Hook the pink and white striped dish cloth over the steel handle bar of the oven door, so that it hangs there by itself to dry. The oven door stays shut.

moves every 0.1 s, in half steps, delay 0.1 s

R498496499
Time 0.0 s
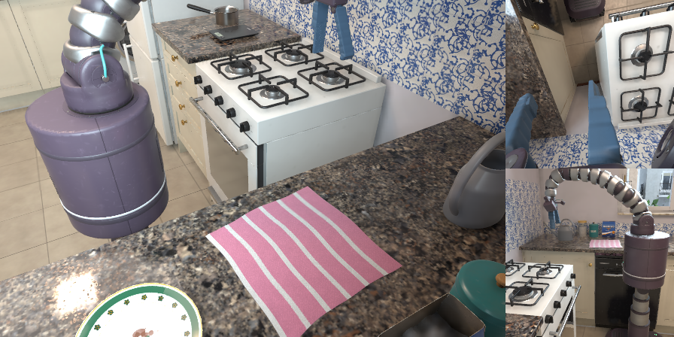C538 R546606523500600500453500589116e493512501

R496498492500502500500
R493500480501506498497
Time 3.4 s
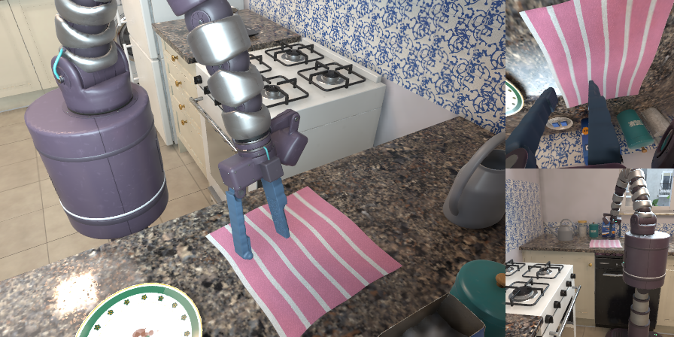C538 R509642372526594479581491558075e465515403

hold
hold
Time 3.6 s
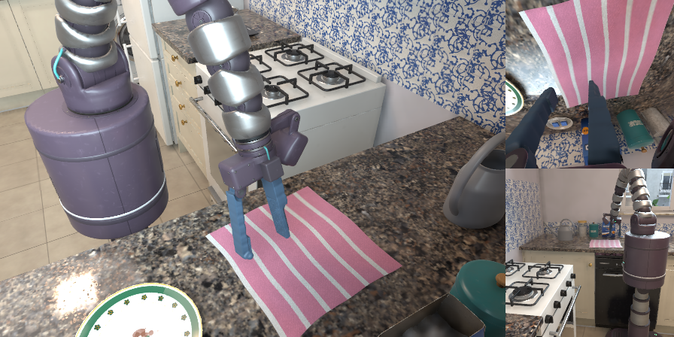C538 R509642372526594479581491558075e465515403

R496496502
R496494502
R496494502
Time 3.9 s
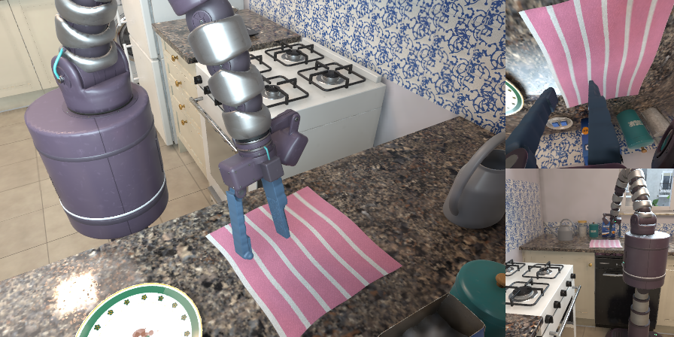C538 R509642372526594479581491558075e465515403

hold
hold
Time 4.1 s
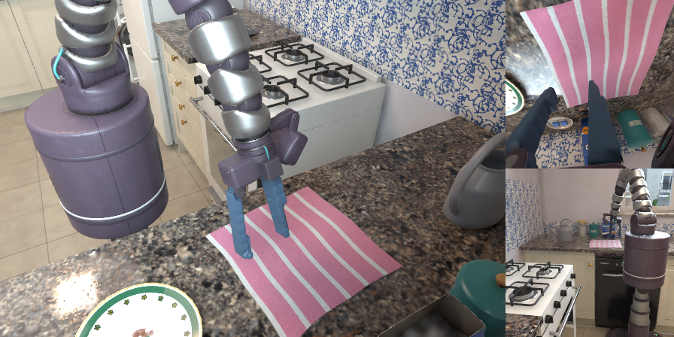C538 R509642373526594479581491558075e465515404

R499498502
R500510503500502500500
R504526505500504500500
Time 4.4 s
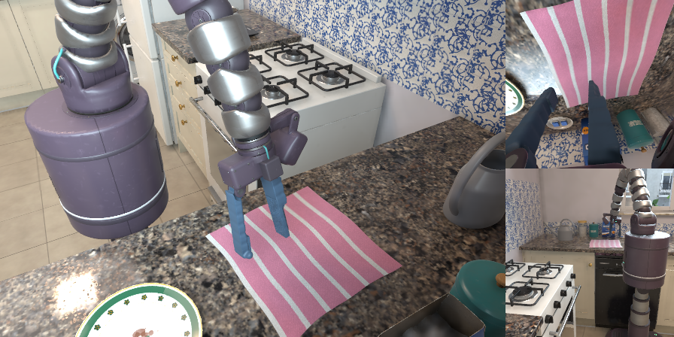C538 R509642373526594479581491558075e465515404

R507544510502506501500
R511556513502506501500
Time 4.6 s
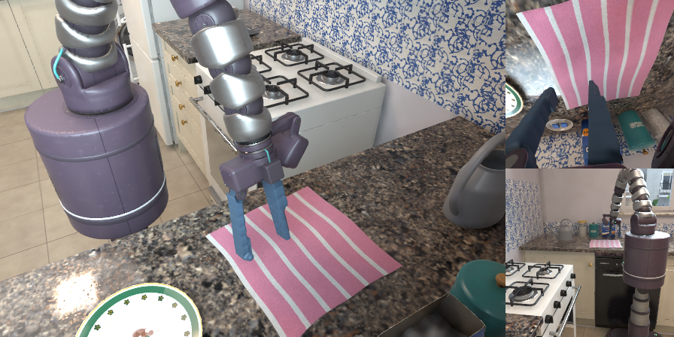C538 R510646373525595479582491557075e470520404

R509550509500504500500
R502534507
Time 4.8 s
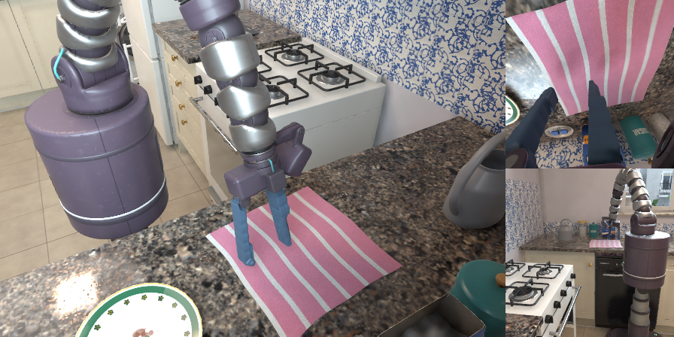C538 R511651374523595479583492555075e472523404

R498526503
R496522502
